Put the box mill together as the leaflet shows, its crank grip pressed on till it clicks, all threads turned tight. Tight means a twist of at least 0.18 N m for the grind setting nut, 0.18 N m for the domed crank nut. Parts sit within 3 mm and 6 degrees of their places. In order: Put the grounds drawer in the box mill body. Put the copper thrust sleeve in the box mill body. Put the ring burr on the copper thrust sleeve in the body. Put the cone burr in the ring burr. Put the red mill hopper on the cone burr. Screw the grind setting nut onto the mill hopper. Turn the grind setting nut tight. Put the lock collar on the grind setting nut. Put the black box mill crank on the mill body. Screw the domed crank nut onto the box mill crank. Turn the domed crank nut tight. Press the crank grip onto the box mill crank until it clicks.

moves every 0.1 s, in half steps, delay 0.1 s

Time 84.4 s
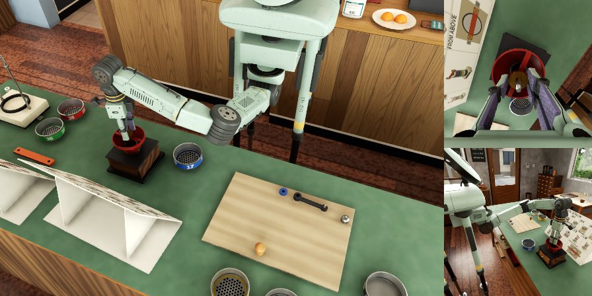C547 R409707465500600500504500600035e489678440

hold
R500502500500500500510
hold
hold
hold
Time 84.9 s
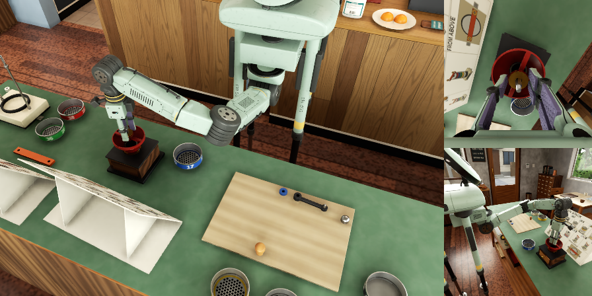C547 R409707465500600500504500600046e489678440

R502498499500474500500
R502500499500430500500e508482502
R503500501500400500500
R501500502500390500500e512474504
R501500502500388500500
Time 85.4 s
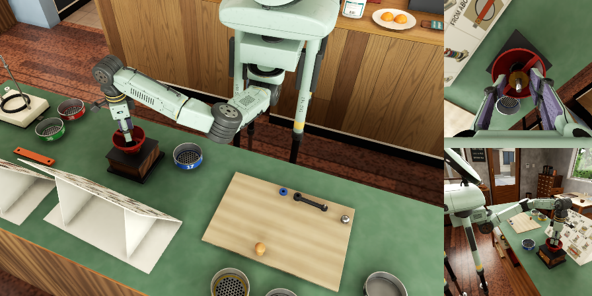C547 R409707465500600500461500592046e491676440

R500498500500386500500e511470507
R501500502502390499500
R500500500500388500500e511474507
R500500500500388500500e512470509
R501498502500386500500
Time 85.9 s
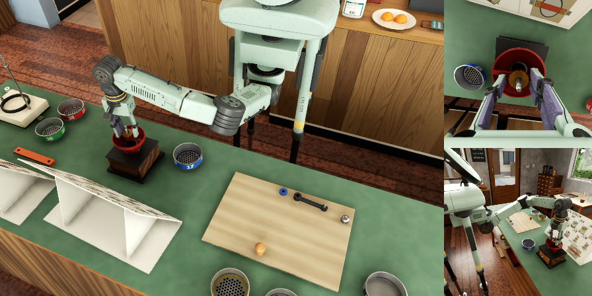C547 R409707466500600500401500514046e493669442

R501498502500388500500e503496501
R498500501500388500500
R497502499500390500500e499506498
R498500501500388500500
R500500500500388500500e499506498
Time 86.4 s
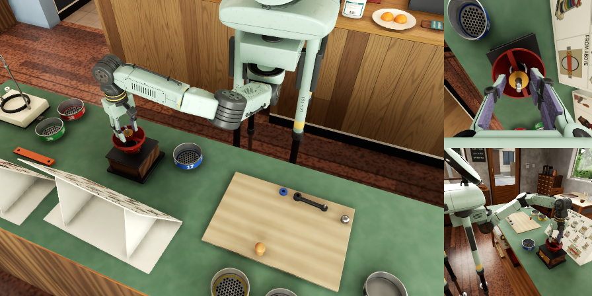C547 R409707466500600500439500421046e494666443

R500500500500388500500
R498500501500390500500e501498502
R497500499500388500500e500500500
R499500498500386500500
R499500498500388500500e501506497
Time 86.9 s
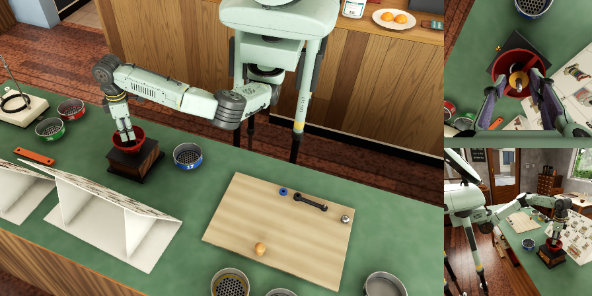C547 R409707466500600500547500412046e494665444

R500500500500390500500
R500500500500390500500e496508498
R499500498500386500500
R499500498500388500500e502502499
R501500497500398500500
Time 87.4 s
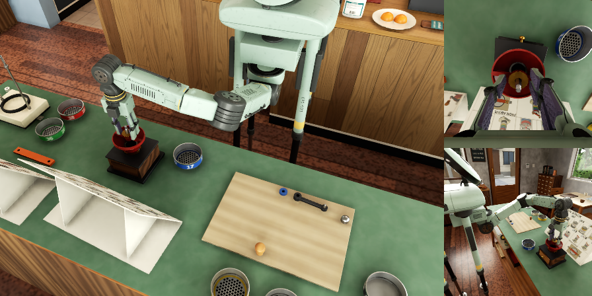C547 R409707466500600500599500485046e494666443

R500500500500418500500
R500500500500444500484
R500500500500474500500
hold
hold
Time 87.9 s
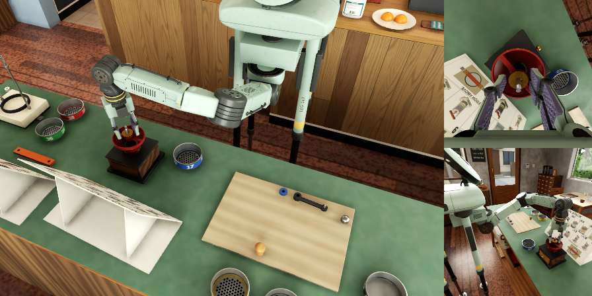C547 R409707465500600500588500548046e494665444

hold
hold
hold
hold
hold
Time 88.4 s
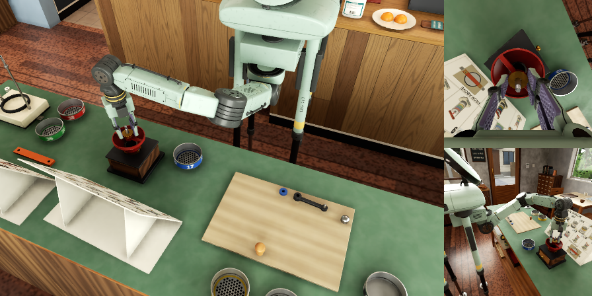C547 R409707466500600500588499548036e494665444

hold
R500500500498524501500
R500500500498568501500
R500500500500600500500
R498500501500612500500e489530490
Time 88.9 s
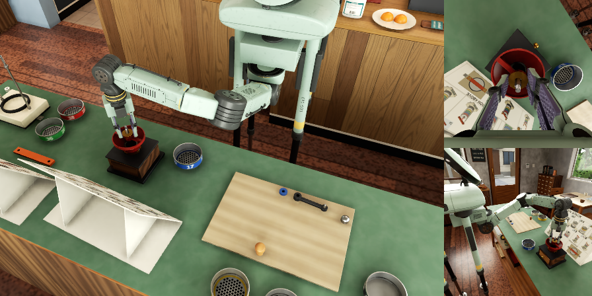C547 R409707466500600500599500517035e493669442

R498500501500614500500
R498500501500614500500e490524495
R498500501500614500500
R498500501500614500500e491522496
R501500502500612500500e500500500
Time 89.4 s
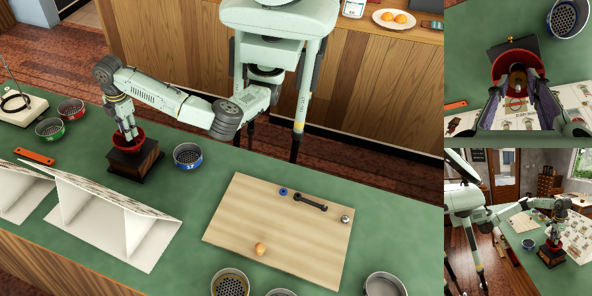C547 R409707466500600500570500429035e491674441

R501500502500612500500e503494501
R501500502500612500500
R501500502500612500500e498498501
R501500502500614500500e503494501
R501500502500614500500e497504499
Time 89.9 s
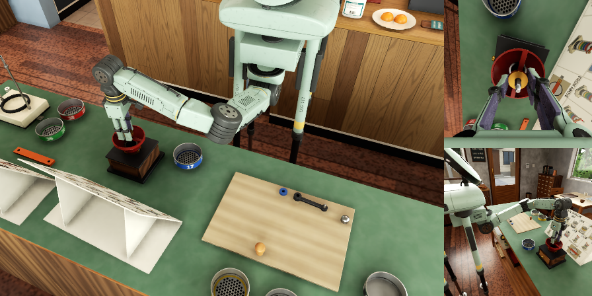C547 R409707466500600500464500407035e491675440

R501500502500614500500e501494502
R503500501500616500500e503496501
R503500501500616500500e499504498
R503500501500612500500e503496501
R503500501500614500500e500500500
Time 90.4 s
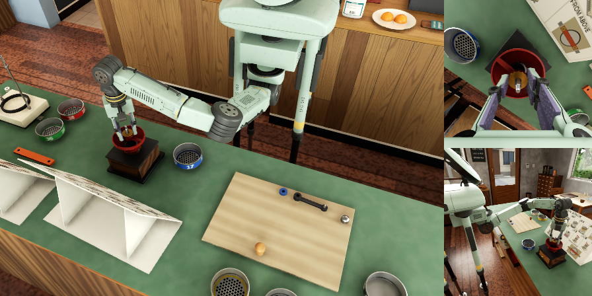C547 R409707466500600500401500487035e491675440

R503500501500612500500e499504498
R503500501500612500500e504494500
R502500499500614500500
R502500499500614500500e496510498
R502500499500612500500e503494501
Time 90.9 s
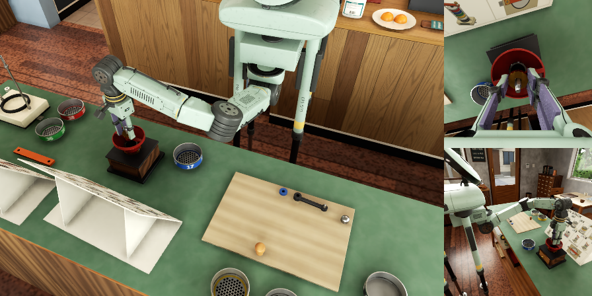C547 R409708466500600500439500579035e490676440

R502500499500604500500e503494501
R502500499500584500500
R502500499500558500500
R502500499500526500500
hold
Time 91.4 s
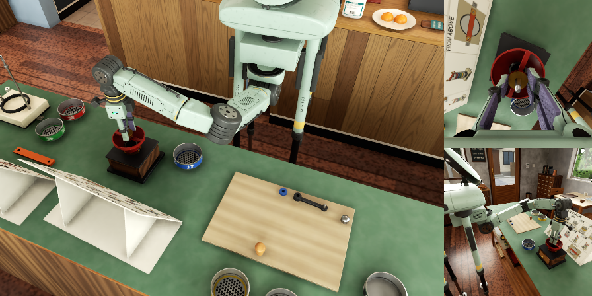C547 R409708466500600500510500599035e490677440

hold
R501500497500498500511
hold
hold
hold
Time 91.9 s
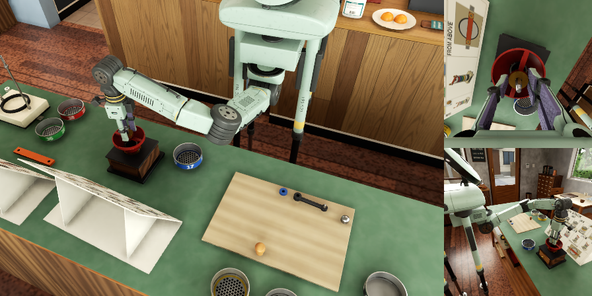C547 R409708465500600500511500599041e490677440

R500500500500492500500
R501500502500454500500e507484503
R501500502500410500500
R503498501500388500500e510472505
R500500500500388500500
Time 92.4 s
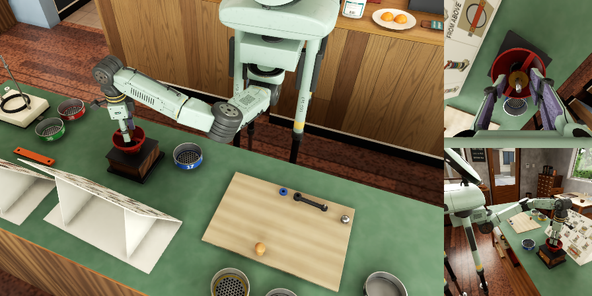C547 R409708465500600500467500594046e492674441

R500500500500386500500e511472507
R501500502500386500500
R501498502500386500500e513468511
R500500500500386500500
R500500500500384500500e504494502
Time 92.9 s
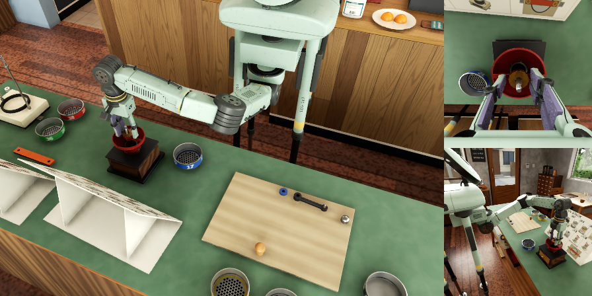C547 R409708466500600500402500518046e494666443

R501500502500386500500
R499500503500390500500e499504498
R498500501500386500500
R498502501501384502500e499504498
R500500500500386500500
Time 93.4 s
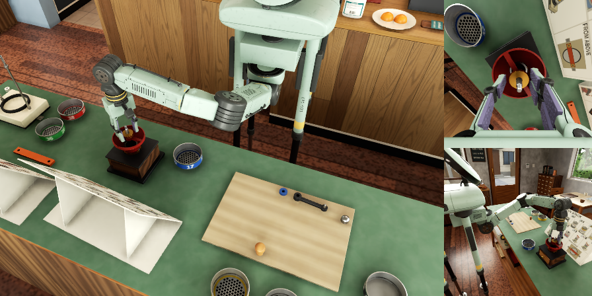C547 R409708466500600500428500430046e494666443

R500500500500390500500e500500500
R498498501500388500500e499502498
R500500500500386500500
R499500498500386500500e499506498
R499500498501388502500
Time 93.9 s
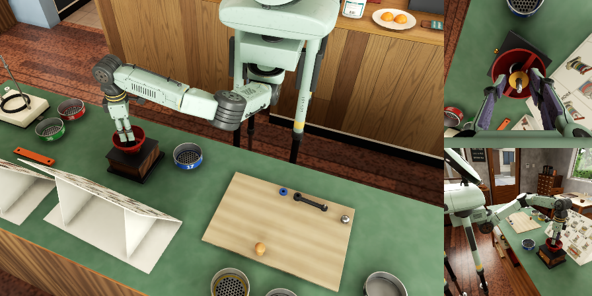C547 R409708466500600499536499407046e494666443

R497502499501386502500e499504498
R500500500500386500500
R500500500502386499500e498500501
R501498497500386500500e500502500
R499500498500392500500
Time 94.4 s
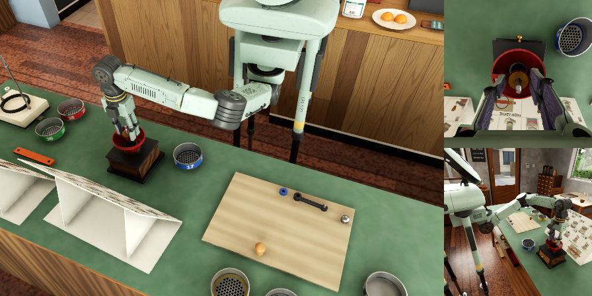C547 R409708466500600500597500476046e494666443

R500500500500406500500e499504498
R500500500500426500484
R500500500500458500500
hold
hold
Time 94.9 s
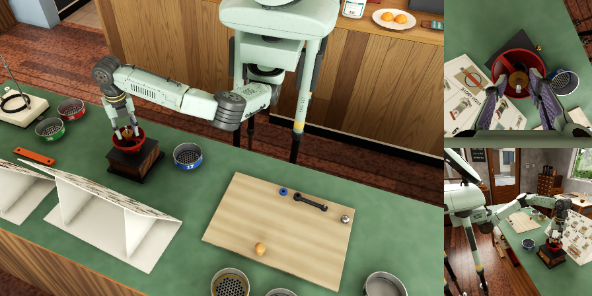C547 R409708466500600500588500548039e494666443

R499500498
hold
R499500498500508500500
R499500498500546500500
R500500500500588500500
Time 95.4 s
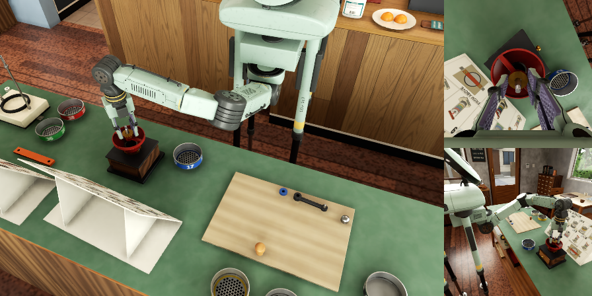C547 R409708466500600500588500547036e494666443

R498500501500612500500e490528492
R498500501500616500500
R498500501500614500500e491526493
R498500501500612500500
R501500502500612500500e492518495
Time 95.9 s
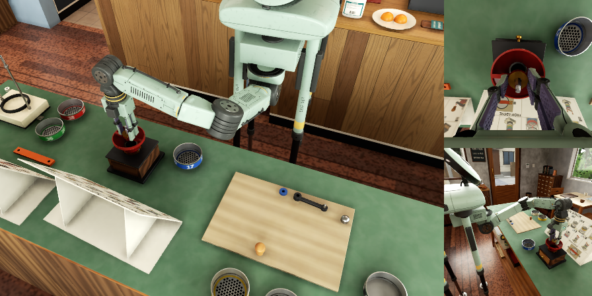C547 R409708466500600500589500455036e491673441

R501500502500614500500e503494501
R501500502500612500500
R501500502500616500500e499506498
R501500502500614500500e503494501
R501500502500614500500e502500499
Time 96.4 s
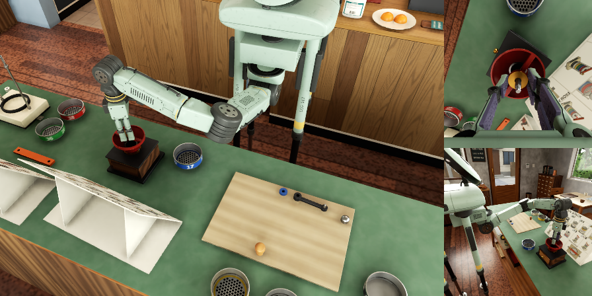C547 R409708466500600500494500400036e491675440

R501500502500612500500e496510498
R501500502500614500500e503496501
R503500501500614500500e503496501
R503500501500612500500e499504498
R503500501500612500500e504494500
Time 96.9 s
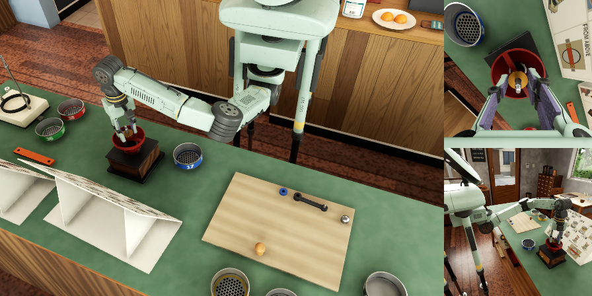C547 R409708466500600500410500456036e491676440

R503500501500614500500
R503500501500612500500e499506498
R502500499500612500500e503494501
R502500499499612498500e500500500
R502500499499614498500e501496502
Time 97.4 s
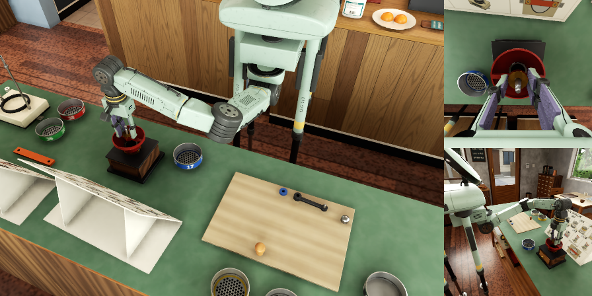C547 R409708466500600500412500547036e491675440

R502500499500614500500e503496501
R502500499500610500500e499506498
R501500497500596500500
R501500497500572500500
R501500497500542500500
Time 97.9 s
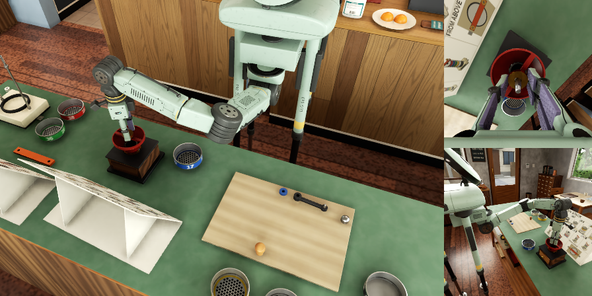C547 R409708466500600500492500600036e490677440

hold
hold
hold
R501500497499498498510
hold
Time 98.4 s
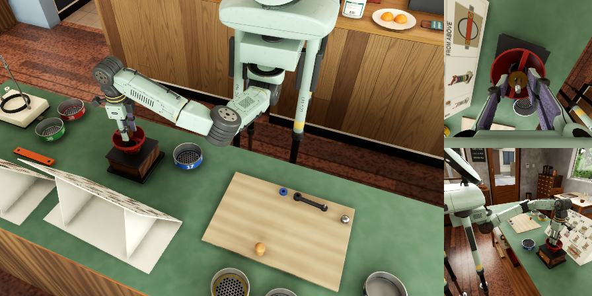C547 R409708466500600500511500599036e490678440

hold
R500500500500500500500
R501500502500476500500e505488501
R501500502500432500500
R500500500500400500500e511480503
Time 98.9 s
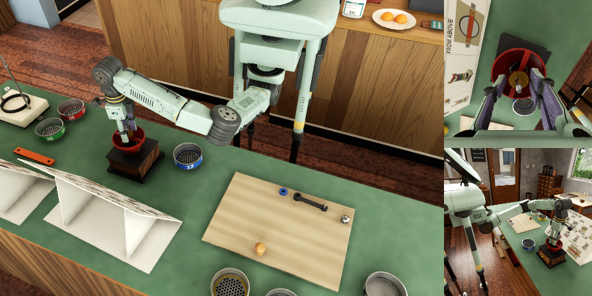C547 R409708465500600500503500600046e490677440

R500500500500390500500
R502500499500388500500e513472506
R501500502500386500500
R501498502500388500500e511472507
R501500502500388500500
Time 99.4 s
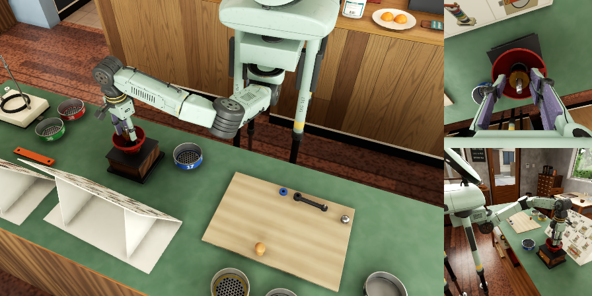C547 R409708465500600500418500558046e493671441

R500500500500388500500e511470510
R500500500500388500500e506486506
R498498501500388500500
R499500503500388500500e500500500
R498500501500386500500e499502498
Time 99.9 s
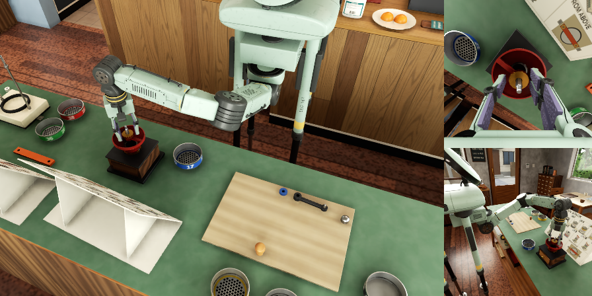C547 R409708466500600500408500460046e494666443

R500500500500388500500
R500500500500388500500e499504498
R500500500500388500500
R498502501500398500500e500502500
R500500500500416500500e497504499
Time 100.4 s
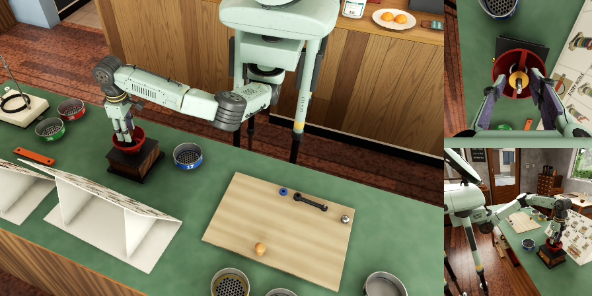C547 R409708466500600500489500401046e494666443

R500500500500442500478
R499500498500474500500
R500500500500494500500
hold
hold
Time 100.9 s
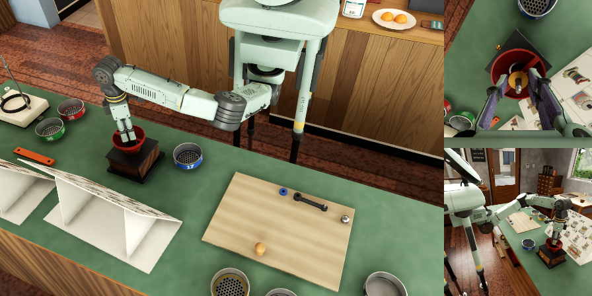C547 R409708466500600500533500405036e494666443

hold
hold
hold
R500500500500524500500
R500500500500566500500
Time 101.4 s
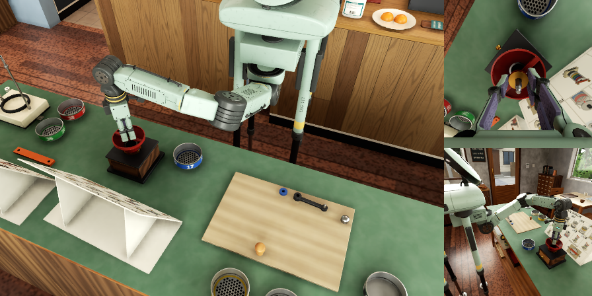C547 R409708466500600500532500405035e494666443

R501500502500596500500e492526491
R501500502500604500500
R501500502500604500500e491522493
R501500502500608500500
R501500502500608500500e492522495
